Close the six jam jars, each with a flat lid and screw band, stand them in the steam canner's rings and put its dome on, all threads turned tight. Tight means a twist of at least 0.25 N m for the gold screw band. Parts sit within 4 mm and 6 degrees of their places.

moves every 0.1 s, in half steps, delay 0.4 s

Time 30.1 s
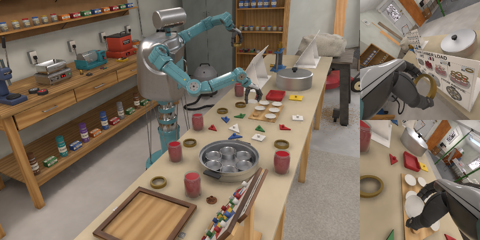C526 R598682675501600499593500537063t516505625i524584626m506582626e507649656 L594618798500600500425500434065t515494625i523414625m506413625e545584846

R490466604500482500500
R488468603501484503500
R488468603501484503500
R489466606500482500500
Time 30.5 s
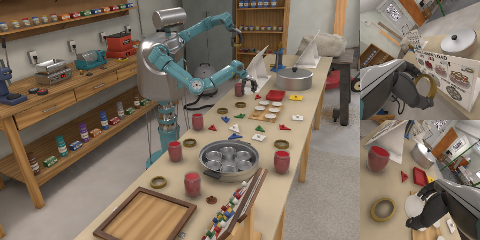C526 R596675697501600500588500548063t516505625i524584626m506582626e511649663 L594618798500600500425500434065t515494625i523414625m506413625e545584846

R490466604500482500500e527474548
R490466604501484498500e530460537
R489468599501484498500e531448527
R490472589502486501500e531442522
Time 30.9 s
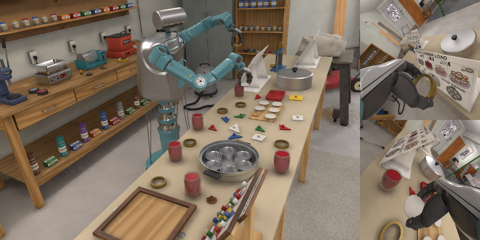C526 R594668718500600500581500558063t516505625i524584626m506582626e516646673 L594618798500600500425500434065t514494625i523414625m506413625e545584846

R493478569502490501500e524450518
R495484549502492501500e517462514
R496490526
Rt499502500
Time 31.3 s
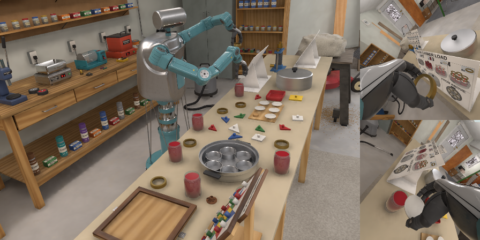C526 R592661740501600499574500568063t516505625i524584626m506582626e523638681 L594618798500600500425500434065t514494625i523414625m506413625e545584846

R500500500
hold
hold
hold
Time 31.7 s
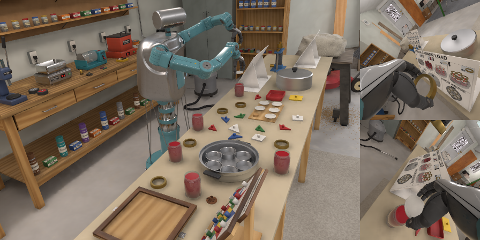C526 R590658751500600500569500572063t516505625i524584626m506582626e526630684 L594618798500600500425500434065t514494625i523414625m506413625e545584846

R503518499e500498494
R504536499e499498489
R507546498e499498489
R508548496e501500492
R508548496e500500494
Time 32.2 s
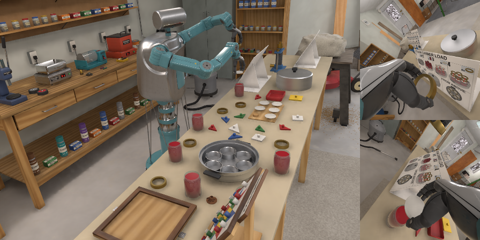C526 R590658751500600500569500572063t515505625i524584626m506582626e526630684 L594618798500600500425500434065t514494625i523414625m506413625e545584846

R505546497e501500496
R504540499e501496496
R503534497e504494495
R503524499e503494497
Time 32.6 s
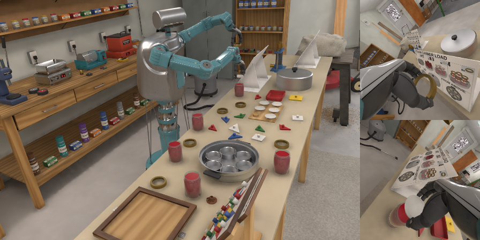C526 R592666751500600500569500572063t515505625i524584626m506582626e526630682 L594618798500600500425500434065t514494625i523414625m506413625e545584846

R501518498e503496499
R500516500e502496501
R500514500e502498501
R500510500
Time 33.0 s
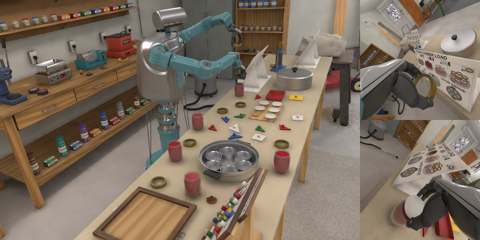C526 R593675751500600500569500572063t515505625i524584626m506582626e526629681 L594618798500600500425500434065t514494625i523414625m506413625e545584846

hold
hold
R500500500498500499500
hold
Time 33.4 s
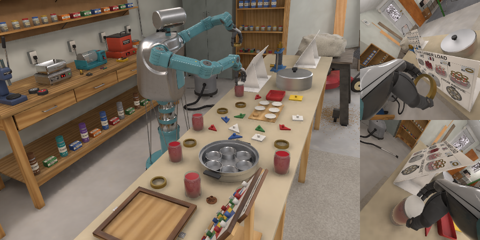C526 R593678750500600500569500572063t515505625i524584626m506582626e527628681 L594618798500600500425500434065t514494625i523414625m506413625e545584846

hold
hold
R497500501e503492499
Re503490497
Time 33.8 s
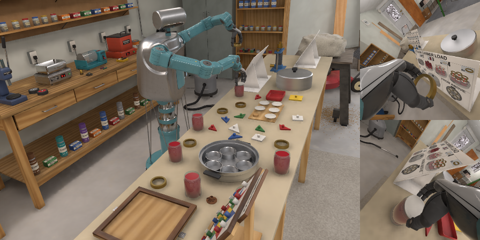C526 R593679750501600499569500572062t515505625i524584626m506582626e527628681 L594618798500600500425500434065t514494625i523414625m506413625e545584846

Rt500501500
Rm500499500
Rt500499500i500501500m500501500
Rt500499500i500502500m500502500
Rt500498500i500503500m500503500
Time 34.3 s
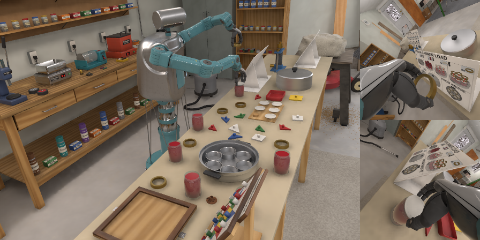C526 R593679751501600499569500572062t515505624i524584626m506582626e527627681 L594618798500600500425500434065t514494625i523414625m506413625e545584846

Rt500497500i500503500m500503500
Rt500494500i500507500m500508500
Rt500496500m500508500
Rt500499500i500505500
hold
R500496500
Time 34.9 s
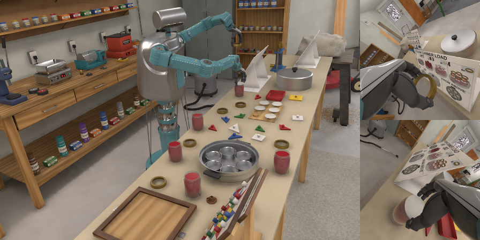C526 R593679751501600499569500572068t515503625i524587626m506585626e527627681 L594618798500600500425500434065t514494625i523414625m506413625e545584846

R500478500e506480496
R503456499e509462490
R503436499e511454491
R501424498
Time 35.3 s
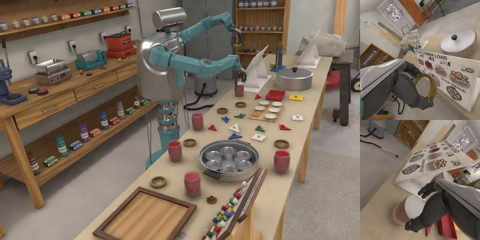C526 R593679751500600499569500572077t515500624i524592626m506592626e527627681 L594618798500600500425500434065t514494625i523414625m506413625e545584846

R500406500
R500396500
R502394501
R499400502
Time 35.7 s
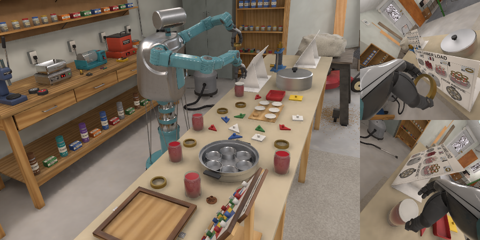C526 R593669750501600499569500572077t515500624i524592626m506593626e528621679 L594618798500600500425500434065t514494625i523414625m506413625e545584846

R500422500e503444505
R500446500e501448503
R500472500e501468503
hold
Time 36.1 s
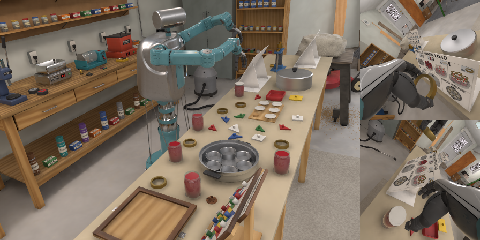C526 R593648750501600499569500572077t515500624i524592626m506593626e530611679 L594618798500600500425500434065t514494625i523414625m506413625e545584846

hold
hold
R500500500 B499496495
B497486482
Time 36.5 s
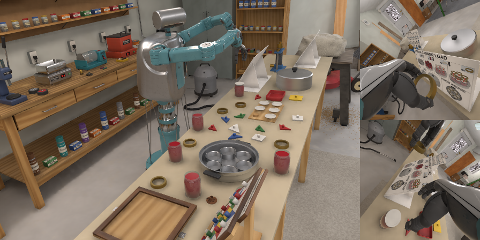C526 R593638751501600499569500572077t515500624i524592626m506593626e530601679 L594618798500600500425500434065t514494625i523414625m506413625e545584846

B495471464
B492459449
B490453442
B490453442
B491460450
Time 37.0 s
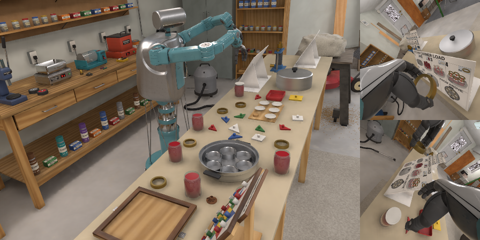C526 R592638746500600499571501571077t515501624i524592626m506593626e527601675 L594618794499600500423499436065t514494625i523414625m506413625e546584842

B494471463
B497486481
R504502506499500502500
hold
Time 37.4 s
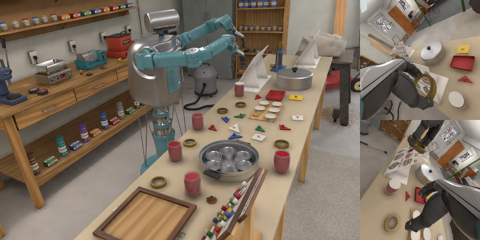C526 R580638704500600499582500558077t515501624i524593626m506593626e505601647 L590618751500600501414500450065t514494625i523414625m506413625e550584808

hold
hold
hold
Lt503464494m501517497
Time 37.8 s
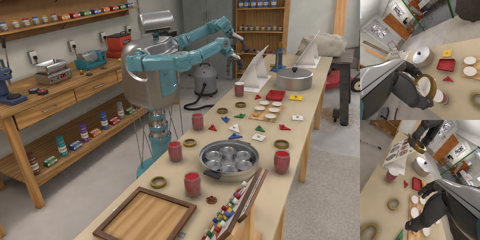C526 R572638688500600500586500552077t515501624i524593626m506593626e493601636 L585618733500600501410500456065t514494625i523414625m506413625e551584793

hold
hold
L502520507500484500500e499494496
L507542519500464500500e498486493
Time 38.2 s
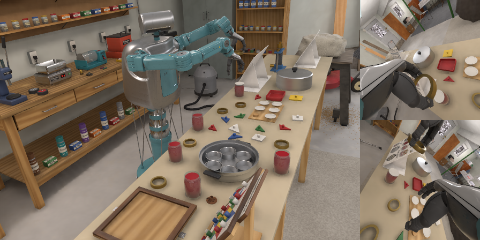C526 R573638689500600500585500552077t515501624i524593626m506593626e494601637 L586618735500600500410500456065t514494625i523414625m506413625e551584794

L512566529500442500500e499480483
L512580533500428500500e502480475
L514590540500420500500e506490468
L516592543501418498500e512510468
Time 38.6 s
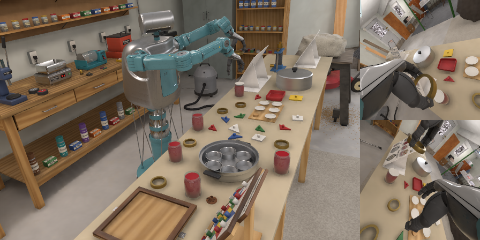C526 R573638689500600499585500552077t515501624i524593626m506593626e494601636 L586619735500600500412500452065t515494625i524414625m507413625e551584794

L514590540501420498500
L514582536500428500500
L510564528500444500500
L506544521501460498500
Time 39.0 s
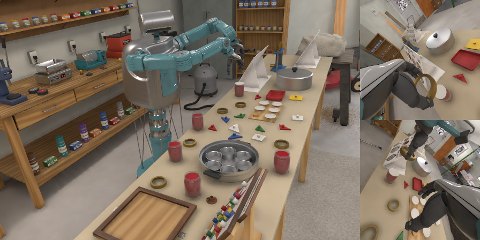C526 R573638689500600499585500552077t515501624i524593626m506593626e494601636 L589635742499600500444500417065t515494625i524414625m507413625e551581789

L503522511501480498500
hold
L500500500500500500500
hold
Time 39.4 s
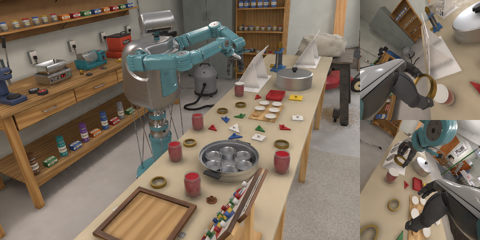C526 R573638689500600499585500552077t515501624i524593626m506593626e494601636 L592653750500600500496500400065t515494625i524414625m507413625e555590784

hold
L501518498
L501538498
L502550501
L502552501
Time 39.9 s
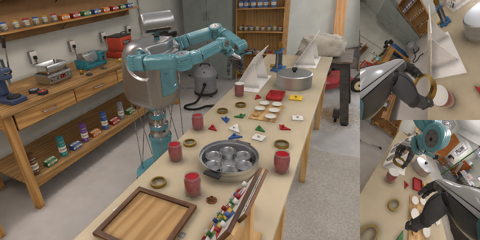C526 R573638689500600499585500552077t515501624i524593626m506593626e494601636 L592655751500600500502500400065t515494625i524414625m507413625e555590784

L500552500e506520489
L501550498e504516489
L501540498
L500530500
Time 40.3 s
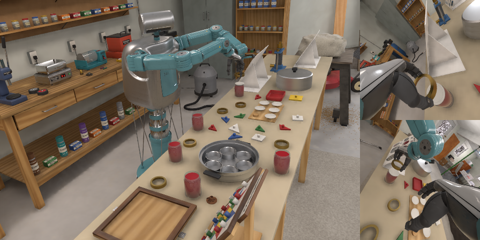C526 R573638689500600499585500552077t515501624i524593626m506593626e494601636 L592663751500600500501500400065t515494625i524414625m507413625e555593783

L500524500
L503518499
L500516500
L500516500
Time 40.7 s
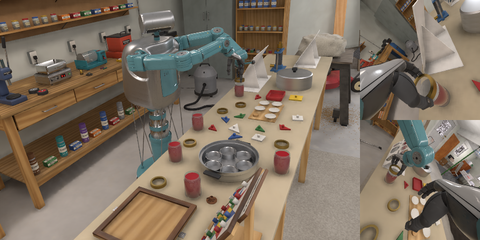C526 R573638689500600499585500552077t515501624i524593626m506593626e494601636 L592672751500600500501500400065t515494625i524414625m507413625e556597781

L500510500t504464494
hold
hold
hold
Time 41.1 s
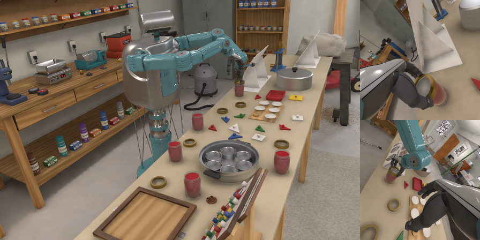C526 R573638689500600499585500552077t515501624i524593626m506593626e494601636 L592677751500600500501500400065t515494625i524414625m507413625e557600780

L500502500
L500506500
L500508500
L501506498500504500500
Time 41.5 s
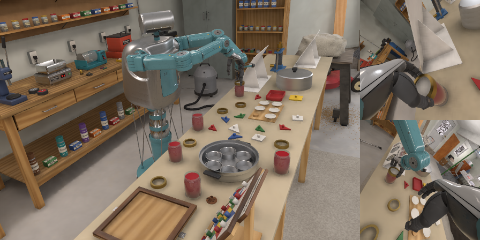C526 R573638689500600499585500552077t515501624i524593626m506593626e494601636 L592677751500600500501500400065t516494625i524414625m507413625e557600780

L501508498499524502500
L501508498497550501500
L501506498498576499500
L501506498500594500500
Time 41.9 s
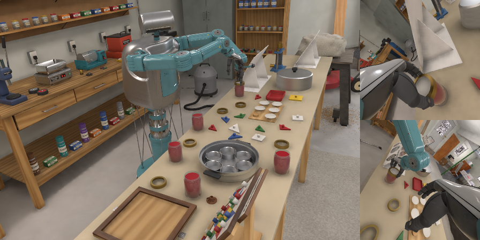C526 R573638689500600499585500552077t515501624i524593626m506593626e494601636 L592678751500600500501500400065t516494625i524414625m507413625e557601780

L501506498500602500500
L499506497498604499500
L499506497497606501500
L499506497499606502500t501464494i498519498m500517498
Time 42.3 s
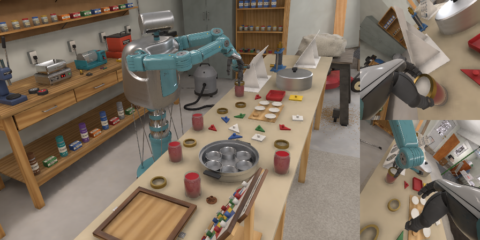C526 R573638689500600500585500552077t515501624i524593626m506593626e494601636 L592678750500600500454500411065t516494625i524414625m507413625e555599788

L497506497500606500500
L496506499498604499500
L496506501497604501500
L496506501499602502500
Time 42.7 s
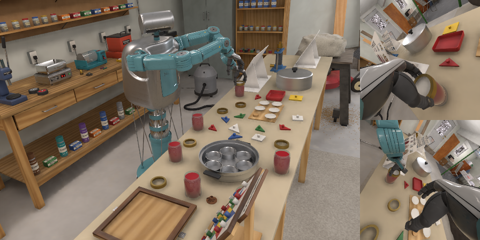C526 R573638689500600500585500552077t515501624i524593626m506593626e494601636 L592678750500600500409500458065t516494625i523414625m507413625e551598801

L496506501498584499500
L498506499498562499500
L498506499500534500500
hold
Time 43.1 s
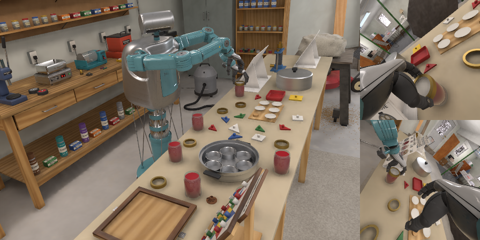C526 R573638689500600500585500552077t515501624i524593626m506593626e494601636 L592678750499600500405500530065t515494625i523414625m507413625e541601817

hold
hold
hold
R487504483516510509500t500494500i500507500m500507500 L497484501
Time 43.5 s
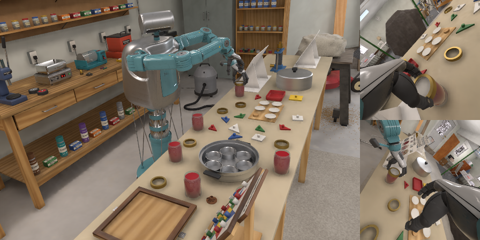C526 R573638689500600499585500552077t515501624i524593626m506593626e494601636 L592678750500600500422500563065t515494625i523414625m507413626e537602822

R468510462534522517500t500493500i500508500m500508500 L495462496499498502500
R448514439555534524500 L485442476498488499500e492498506
R433518428569542526500 L468440454500474500500e507496492
R424524421580546526500 L454444435502460501500
R421528418584546520500 L445448422500450500500
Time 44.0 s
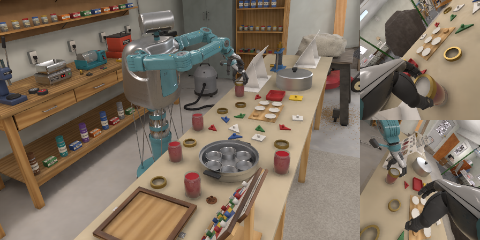C526 R572638688498600503587500550079t515500625i524594626m506594626e493602635 L591678750500600500422500563065t515494625i523414625m507413626e537602822

R417528419586546513500e347600413 L441450416500446500500
R416528423587546505500e334596436 L439454415500446500500
R418528428585544498500 L441454416500446500500
R426530436578542493500 L440456418502446501500
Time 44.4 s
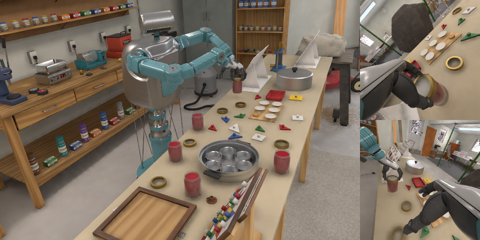C526 R559641677489586550597499523092t515493624i524601626m506600626e478617613 L586667742499600500413499548065t515494625i523414625m507413626e538600820

R441524449559534492500 L440456418502446501500e533448351
R457518465543524491500 L441456416502446501500e516446345
R477510480525514493500 L441454414502446501500e500454349
L439454415501446503500e479448355
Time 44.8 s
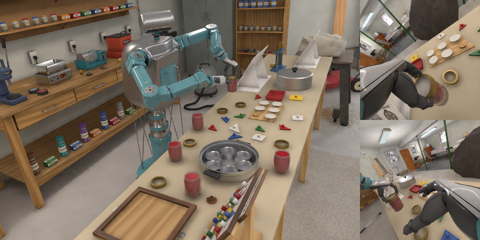C526 R541646661513535593599499486092t515493624i524601626m506600626e437641600 L572656723500600499400500507065t515494625i523414625m507413626e552590793

L439454415499444502500e455434358
R500500500 L439454415500444500500e441438368
L440454420500448500500e435452383
L444458425500452500500t504465494i499519498m499518497e434468397
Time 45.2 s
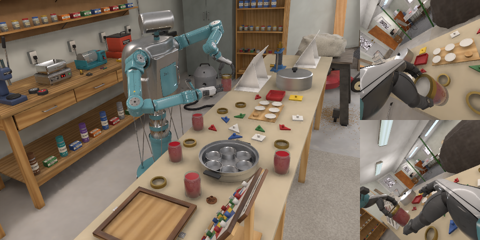C526 R534648655529509595596500471092t515493624i524601626m506600626e426649603 L561649707500600500404500473065t515494625i523414625m507413626e554583769

L456468440500462500500e453492424
L470476457500474500500
L484486478499486502500
hold
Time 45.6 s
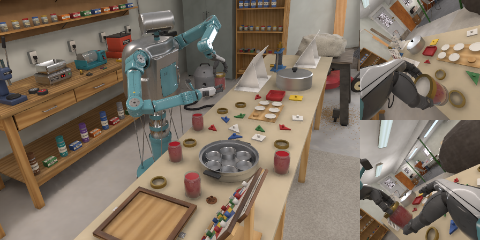C526 R534648654529508595596500471092t515493624i524601626m506600626e426650604 L548639690500600500422500438065t515494625i523414625m507413626e543571742

hold
hold
Lt501464494m500517497
hold
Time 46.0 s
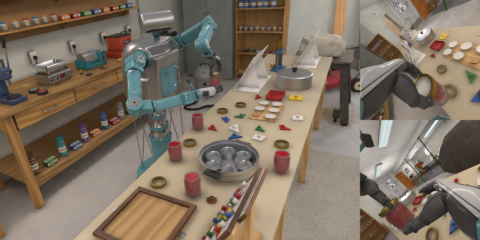C526 R534648654529508595596500471092t515493624i524601626m506600626e426650604 L541635680499600500437499423065t516494625i524414625m506413626e536570730

R502500507
R505502525
R509504543
R513506557
